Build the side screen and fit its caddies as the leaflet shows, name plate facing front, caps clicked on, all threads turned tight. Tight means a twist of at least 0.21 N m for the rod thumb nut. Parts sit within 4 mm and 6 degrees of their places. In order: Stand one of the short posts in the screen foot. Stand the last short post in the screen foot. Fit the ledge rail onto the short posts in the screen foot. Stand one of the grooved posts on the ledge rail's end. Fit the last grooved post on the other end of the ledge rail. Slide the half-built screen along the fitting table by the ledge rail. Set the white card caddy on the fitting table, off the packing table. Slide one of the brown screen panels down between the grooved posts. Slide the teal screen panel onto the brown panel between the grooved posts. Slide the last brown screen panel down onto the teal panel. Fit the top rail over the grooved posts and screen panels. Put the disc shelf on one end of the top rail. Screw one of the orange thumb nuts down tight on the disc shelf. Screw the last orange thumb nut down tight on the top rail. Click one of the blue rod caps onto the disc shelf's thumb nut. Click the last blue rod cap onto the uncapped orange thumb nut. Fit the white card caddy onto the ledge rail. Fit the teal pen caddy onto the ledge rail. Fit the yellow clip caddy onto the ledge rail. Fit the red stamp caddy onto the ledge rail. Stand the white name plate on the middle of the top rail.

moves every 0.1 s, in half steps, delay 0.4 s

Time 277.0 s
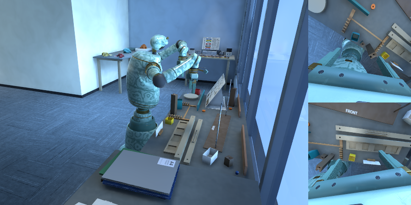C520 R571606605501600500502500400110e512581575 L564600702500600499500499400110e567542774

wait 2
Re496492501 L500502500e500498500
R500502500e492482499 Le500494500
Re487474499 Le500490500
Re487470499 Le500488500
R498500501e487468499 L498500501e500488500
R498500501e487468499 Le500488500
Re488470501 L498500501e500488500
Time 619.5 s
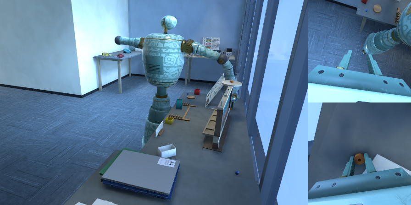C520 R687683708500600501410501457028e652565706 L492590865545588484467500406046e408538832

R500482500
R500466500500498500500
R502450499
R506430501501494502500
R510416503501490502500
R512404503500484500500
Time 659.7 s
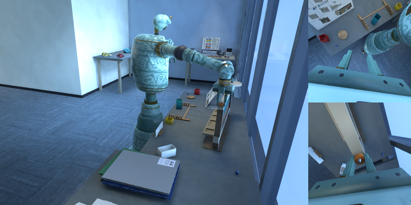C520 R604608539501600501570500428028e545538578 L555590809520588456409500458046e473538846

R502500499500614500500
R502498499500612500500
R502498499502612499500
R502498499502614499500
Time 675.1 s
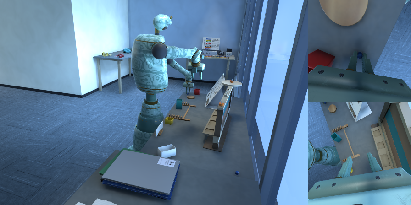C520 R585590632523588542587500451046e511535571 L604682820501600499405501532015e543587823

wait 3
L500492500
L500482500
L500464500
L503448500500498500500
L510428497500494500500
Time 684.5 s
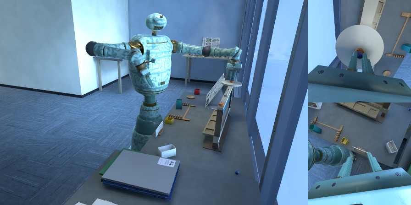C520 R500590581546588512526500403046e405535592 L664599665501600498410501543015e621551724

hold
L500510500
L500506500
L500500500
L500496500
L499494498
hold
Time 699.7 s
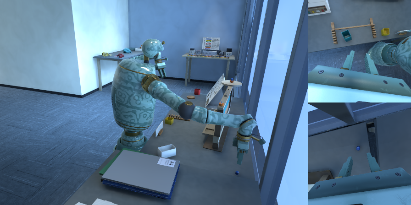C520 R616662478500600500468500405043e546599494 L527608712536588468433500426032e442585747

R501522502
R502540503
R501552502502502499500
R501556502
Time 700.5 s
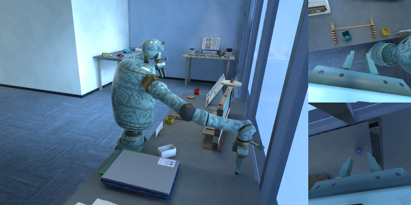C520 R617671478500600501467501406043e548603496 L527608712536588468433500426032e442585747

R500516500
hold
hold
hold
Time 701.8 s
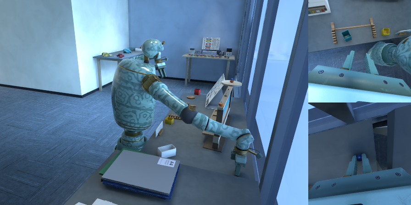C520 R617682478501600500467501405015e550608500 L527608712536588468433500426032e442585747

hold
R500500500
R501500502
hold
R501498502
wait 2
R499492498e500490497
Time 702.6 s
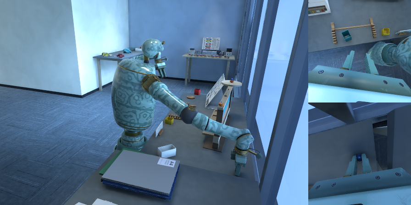C520 R617682478501600500467501405015e550608500 L527608712536588468433500426032e442585747

R499482498e499484491
R499464498
R498448501499500498500
R498426497496498495500
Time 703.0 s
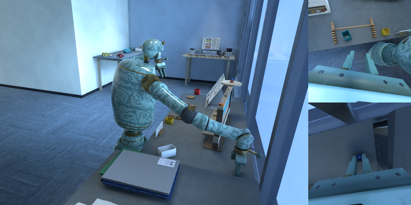C520 R618681478501600500467501405015e550608500 L527608712536588468433500426032e442585747

R495410494493498490500
R493398490488496487500
R492392489483496483500
R489386485480496480500
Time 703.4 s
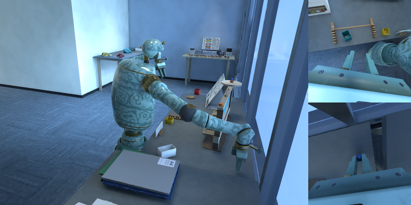C520 R617671478503600498468499405015e546602495 L527608712536588468433500426032e442585747

R489384485479494478500
R489382485478494477500
R491382484478494477500
R491382484479494478500
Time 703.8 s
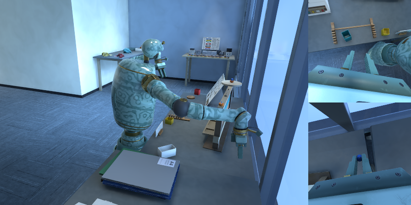C520 R615649476515598487470492405015e535590486 L527608712536588468433500426032e442585747

R489382485479494478500
R489382485478494477500
R487382485476496478500e464480494
R484388485477494479500e466490495
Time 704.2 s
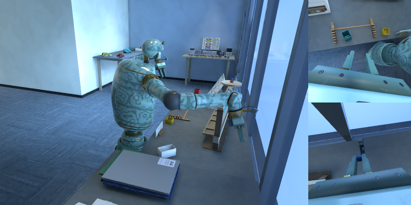C520 R613627473531592474471483406015e526582483 L527608712536588468433500426032e442585747

R479398481478494484500e468486496
R466418473477492492500e459478498
R449440468477490502500e447476499
R434464461478488511500e440480499
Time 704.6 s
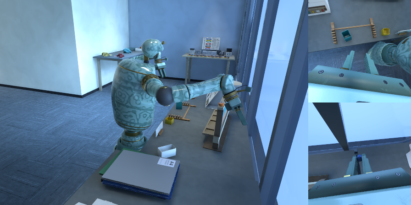C520 R611602470546580461471472408015e517576481 L527608712536588468433500426032e442585747

R428484459481488519500
R433496462491490524500
R443502473503490528500
R457506482513492528500
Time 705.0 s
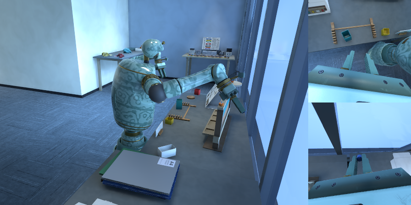C520 R600586463551571451478456413015e504571480 L527608712536588468433500426032e442585747

R467506489522494526500
R474506494526496528500
R478504497527496527500
R479504498527496527500
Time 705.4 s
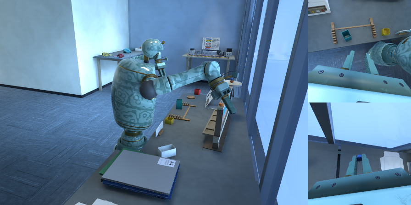C520 R589586457543577453492452413015e497568481 L527608712536588468433500426032e442585747

R476504498527496527500
R474504499528494529500e540486508
R475502496527494527500
R479502498525496524500
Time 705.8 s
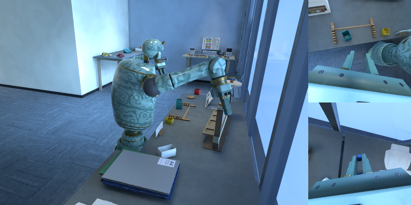C520 R583587456526593473504471404015e503564482 L527608712536588468433500426032e442585747

R482500499520498520500
R486498498513498515500
R492498499509498509500
R494500499
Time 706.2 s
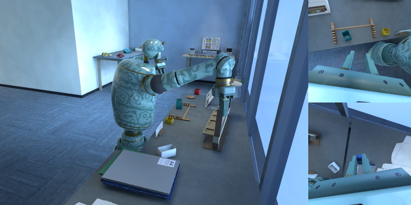C520 R578588455509599491512490401015e510561483 L527608712536588468433500426032e442585747

hold
hold
hold
B500500501
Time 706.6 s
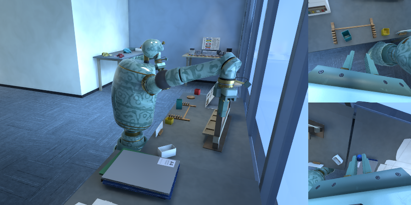C520 R576588455500600500514500401015e515557485 L527608712536588468433500426032e442585747

B502506504
B506518510
B511531517
B515543524
B517552529
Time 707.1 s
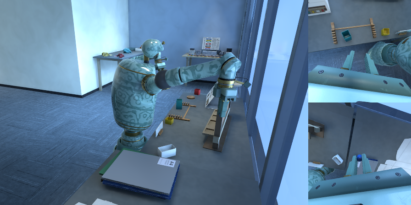C520 R576588455500600500514500401015e515557485 L526608712536588468433500426032e442585747

B519557532
B520559533
B519559533
B518555531
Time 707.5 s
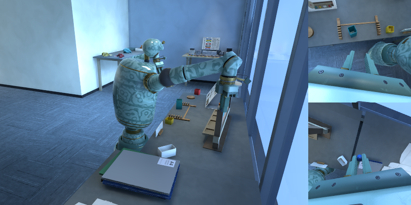C520 R586588477500600500520500402015e525557508 L522608731537588470437500422032e433585764

B516547526
B513537520
R501502494 B509525514
B504512507
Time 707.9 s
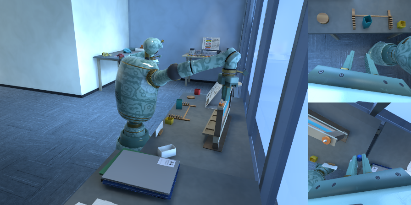C520 R598588511500600500528500404015e533557532 L512608758540588474444500417032e423585781

hold
hold
hold
hold
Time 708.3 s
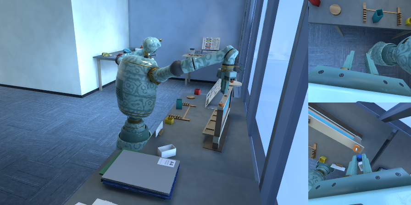C520 R604587537500600500534500406015e539557554 L504608778541588476450500414032e414585795

hold
hold
R499510498
R498522501
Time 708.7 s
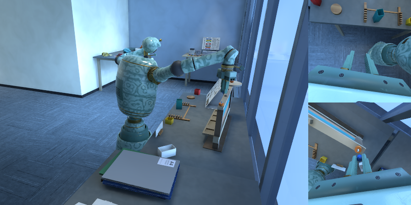C520 R605588538500600500534500406015e539557555 L503608779541588476450500413032e413585796

R498532501
R498538501
R498536501
R498526501
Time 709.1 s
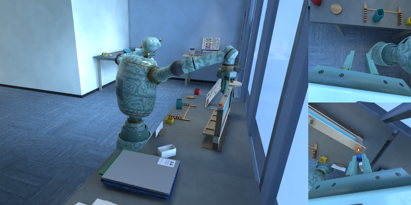C520 R605588538500600500534500406015e539557555 L503608779541588476450500413032e413585796

R498514501
hold
hold
hold
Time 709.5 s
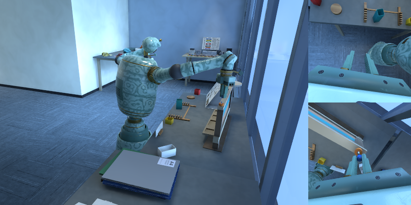C520 R604596538500600500534500406015e537562552 L503608779541588476450500414032e413585796

R500506500
R498512501502500499500
R500512503
R498508501
R498506501
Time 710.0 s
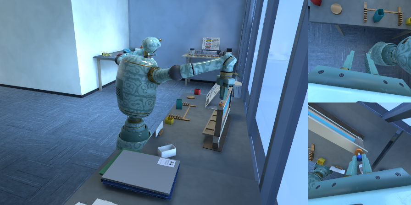C520 R604598538500600500534500406015e536563552 L503608779541588476450500413032e413585796

hold
hold
hold
hold
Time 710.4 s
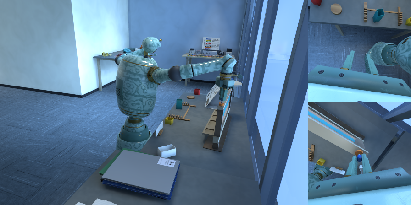C520 R604600539501600501534501406015e535564551 L503608779541588476450500413032e413585796

R499504498
R499506498
R500508500
R500508500
R500508500
hold
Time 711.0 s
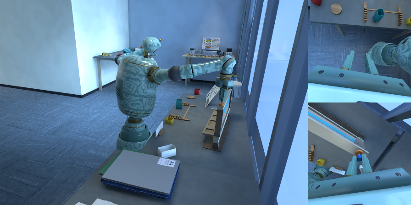C520 R604601538501600501534500406015e535564551 L503608779541588476450500413032e413585796

hold
hold
R500504497
R500508497
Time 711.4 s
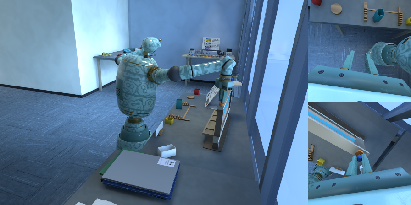C520 R604602539501600501534501406015e535565551 L503608779541588476450500413032e413585796

R502512499
R502514499
R502518499
R500520497
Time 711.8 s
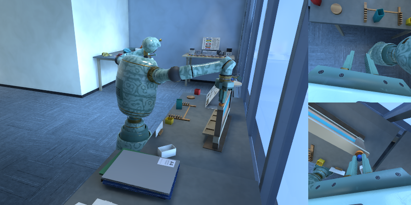C520 R604603539501600501534501406015e535565551 L503608779541588476450500413032e413585796

hold
hold
hold
R503512498e504512499
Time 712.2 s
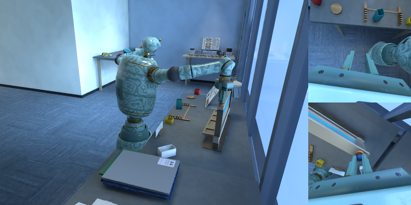C520 R604603539502600501534500406015e534565550 L503608779542588476450500413032e413585796

R503508498
R503502498
R502498496
R502496496
hold
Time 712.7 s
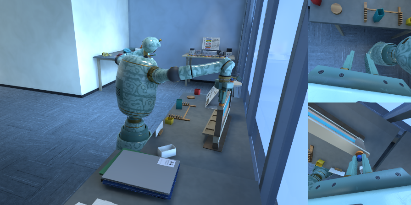C520 R604603539501600501534500406015e534566550 L503608779541588476450500413032e413585796

hold
R500496497499500498517
hold
hold
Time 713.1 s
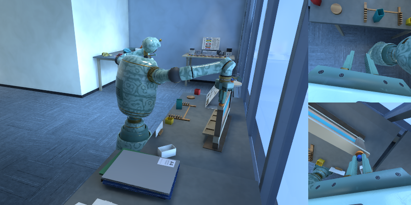C520 R604603539500600501534501406015e535566551 L503608779541588476450500413032e413586796

hold
hold
hold
R500492500
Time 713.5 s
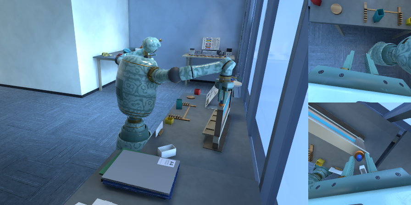C520 R604603539501600501534501406032e535566551 L503608779541588476450500413032e413586796

R500484500
R500472500
R500462500
R500458500
R500460500
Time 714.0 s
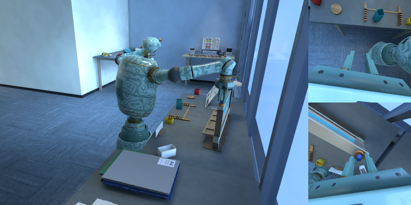C520 R604602539501600501534500406032e535566551 L503608779541588476450500413032e413586796

R500468500
R499478498
hold
hold
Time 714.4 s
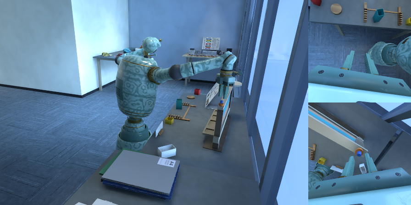C520 R604593539501600501534500406032e537561553 L503608779541588476450500413032e413586796

R500500500
hold
hold
B501501493
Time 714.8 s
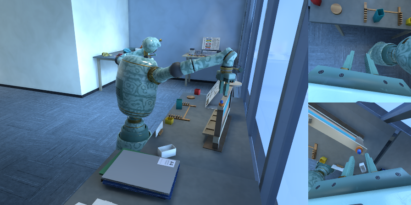C520 R604590539501600501534500406032e537559554 L503608779541588476450500413032e413586796

B502503481
B502505467
B503507455
B504508443
B505509434
B506510428
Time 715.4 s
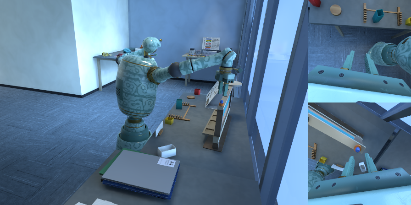C520 R600591534501600501531500405032e532559551 L507608778541588475447500415032e420586799

B506510424
B506510423
B506510425
B505510429
